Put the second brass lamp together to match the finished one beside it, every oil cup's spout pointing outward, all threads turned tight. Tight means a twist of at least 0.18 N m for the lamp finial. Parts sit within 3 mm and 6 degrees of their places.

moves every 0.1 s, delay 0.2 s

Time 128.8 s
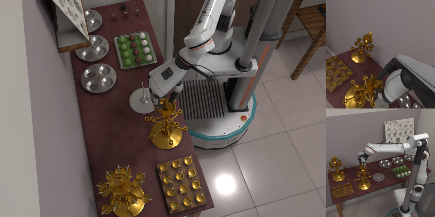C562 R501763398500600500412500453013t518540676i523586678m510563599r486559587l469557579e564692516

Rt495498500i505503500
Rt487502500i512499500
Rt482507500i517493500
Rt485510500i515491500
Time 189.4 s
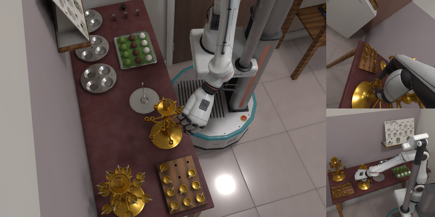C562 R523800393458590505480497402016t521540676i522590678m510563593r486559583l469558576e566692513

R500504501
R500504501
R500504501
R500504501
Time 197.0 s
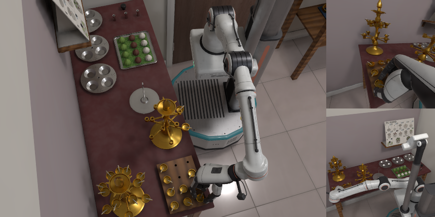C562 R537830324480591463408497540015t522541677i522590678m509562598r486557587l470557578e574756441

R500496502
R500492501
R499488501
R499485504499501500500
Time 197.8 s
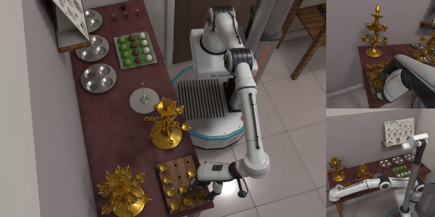C562 R537824325480590462409497541015t521540677i522590678m510562594r486559585l470558576e574752442

R499475546500511500500t501507499i501494499m500501500r499501499l500500499
R497473550500513500500i501493498m500501498r499501498l500500498
R496471550500514500500t501508498i501492498m500501497r499501497l500501497
R495469549500515500500t501509498i501491498m500501496r500501497
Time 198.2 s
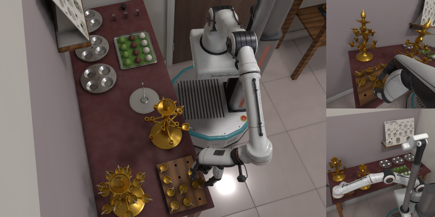C562 R536814340475590464414497551015t521541677i522590678m509562595r486559584l469558576e574734451

R495469549501516500500t501510498i501490498r500501497
R494469548502517500500r500501498l500500499
R494469548502517500500i501490497m500500499
R494469548502516499500m500500499
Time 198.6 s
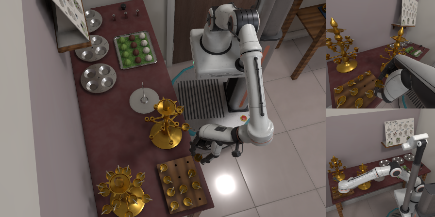C562 R534801361468589467426499567015t522541677i522590678m509564590r486560581l469559573e573718463

R493470548503516498500
R489472547503516498500
R483475543503515499500
R477479538502513500500
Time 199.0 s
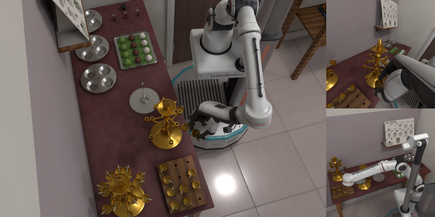C562 R530786385463590477446499584015t521541677i522590678m509564589r486561580l468559573e570706476

R475485531502510500500
R476491523502507501500
R481496517501505501500
R489499510501504501500
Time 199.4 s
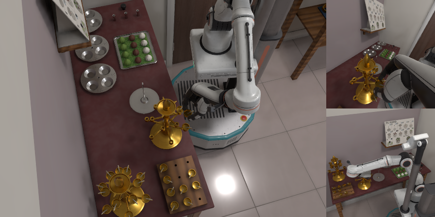C562 R522778399461591484459498591015t521541677i522590678m509564589r486561580l468559573e567703482

R495500505t502509498i501493498r500501499
Rt501510498i501492498
Rt501507499i501494499
R500499501t501505499i501496499m500500502r500499501l501500501
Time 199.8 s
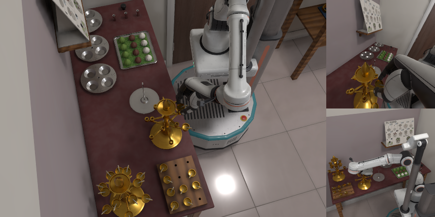C562 R516777403459590487464497593015t522541677i522590678m509564589r486561580l468559573e565702484

R499500501t501504499m500499503r500499503l501499502
R499502501501500499500m500499504l501499503
R499504500i500495499m500499503r500499503
R499504500
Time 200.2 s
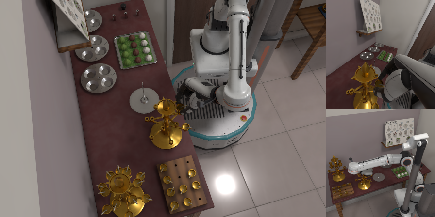C562 R516778404460591488464496593015t522541677i522591678m509563592r486560582l469558575e565702483

R500504501
R500504502
R500504501
R500504501
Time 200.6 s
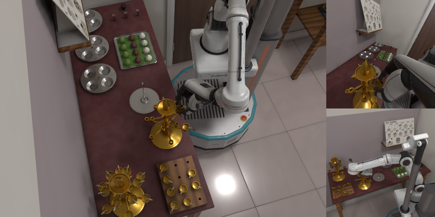C562 R516780403460591488464496593015t522541677i521591678m509562593r486559584l469558576e565702483

R500504501
R500504501
R500503501t500504499m500500502l501500501
hold
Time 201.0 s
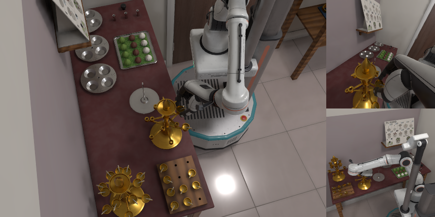C562 R516782403460591488464496593015t522541677i521591678m509562593r486559584l469558576e565703482

hold
hold
Rt500502499i500497499
Rt501500500i500501500
Rt500499500
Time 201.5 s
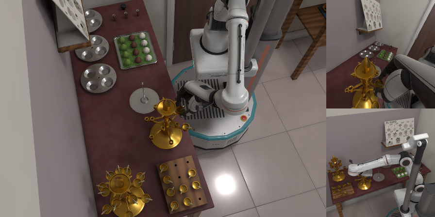C562 R516783403460591488464496593015t522541677i521591678m510562595r486559584l470558576e565703482

Rt500498500i500502500
Rt500498500i500502500
Rt500497500i500503500m500500499
Ri500503500m500500503r500499503l500499502
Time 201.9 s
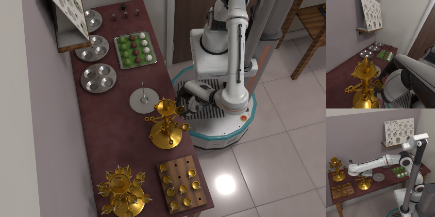C562 R516783403460591488464496593018t522539677i522593678m510562595r486559584l470558576e565703482

Rr500497504
Rr500497505l500499502
Rt499500500m499500503r500498504l500500502
R500497502m499500503l500500502
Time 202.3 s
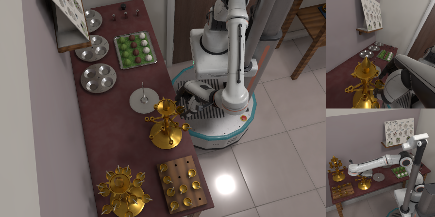C562 R516782403460591488464496593022t522537677i522596678m510562598r486557588l469557578e565703482

R500494502m499500503r500500503l500500502
R504492502m500500503l500500502
R511491504m500500503r500501502l501500502
R520495506m500500503r500501502l501500502
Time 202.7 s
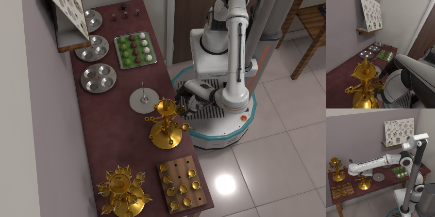C562 R517781404460591488464496593022t521537677i522597678m509562601r486556592l469557581e565702483

R527502508m500500503l501500502
R527508508l500499502
R522508507
R514506504l500499501
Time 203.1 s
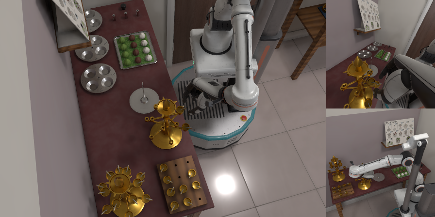C562 R527781406459591488464496593022t521537677i522597678m509561604r486557594l470556584e568701486

hold
hold
hold
hold
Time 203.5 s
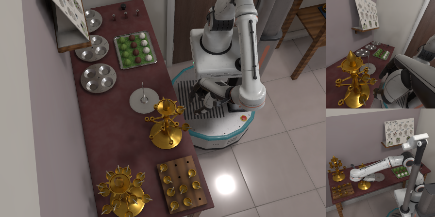C562 R531783407459591488464496593022t521537677i522597678m509561605r486557594l469556584e569701486

hold
B499505500
B497514500
B494525500
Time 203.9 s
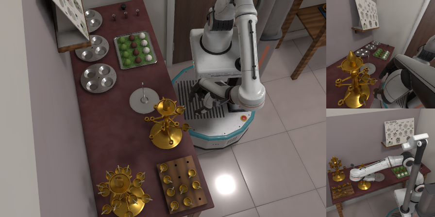C562 R531782407460591488464496593022t521537677i522597678m509561605r486557594l469555584e569701485

R501500500 B492535500
B490543500
B488550500
B487556500
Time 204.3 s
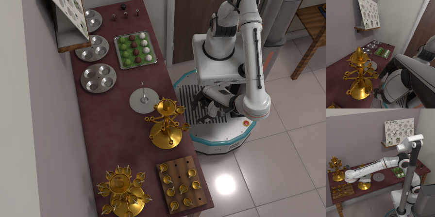C562 R534783395460591488464496593022t521537677i522597678m509561605r486557594l469555584e572701476

B486561500
B485565500
B485565500
B485566500
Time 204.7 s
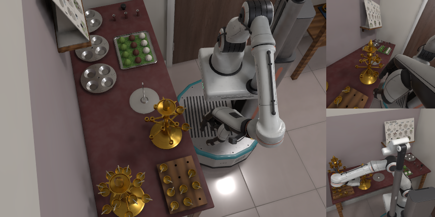C562 R543783367460591488464496593022t521537677i522597678m509561605r486557594l469555584e582701445

B486563501
B486560501
B488554500
B489548500
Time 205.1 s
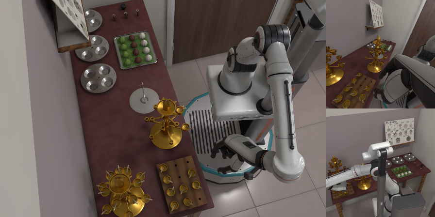C562 R552783339460591488464496593022t521537677i522597678m509561605r486557594l469555584e590701418

B491540500
B493532500
B495522500
B497511500
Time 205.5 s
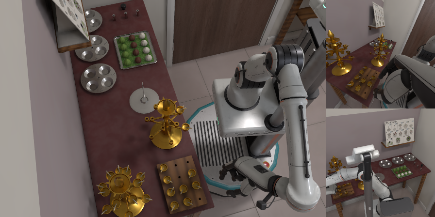C562 R557783323460591488464496593022t521537677i522597678m509561605r486557594l469555584e595701404

hold
hold
hold
hold
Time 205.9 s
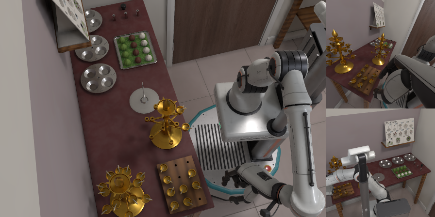C562 R558782320460591488464496593022t521537677i522597678m509561605r486557594l469555584e596701398

R493505502500498499500
R484510505501495497500
R477515507502493496500
R472518507502492495500
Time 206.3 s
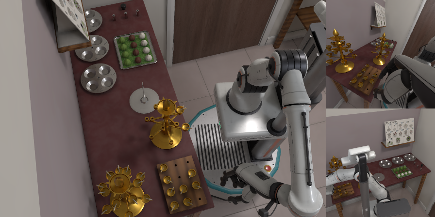C562 R556784320461591488462496592022t521537677i522597678m509561605r486557594l469555584e596701398

R465522508502490495500
R460525509503488494500
R459528510504487493500
R457529510504487494500
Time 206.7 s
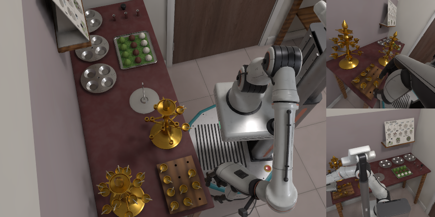C562 R541795323472595487447496585022t521537677i522597678m509561605r486557594l469555584e591699402

R457529510504487494500
R457530509505486494500
R459529508505487495500
R462528508504488497500
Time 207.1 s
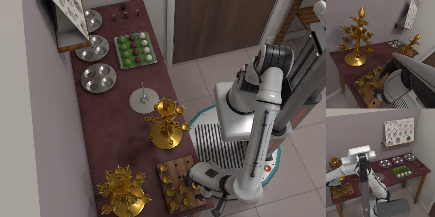C562 R525807326483598489433497574022t521537677i522597678m509561605r486557594l469555584e586699402

R469524507503490498500
R475521506503492498500
R483517504502495499500
R489514503501497500500
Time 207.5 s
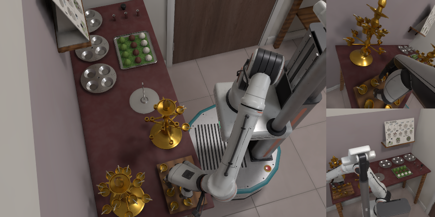C562 R510819328491599493421497561022t521537677i522597678m509561605r486557594l469555584e579702399

R495507502
hold
R501498501500500501500
R501499501
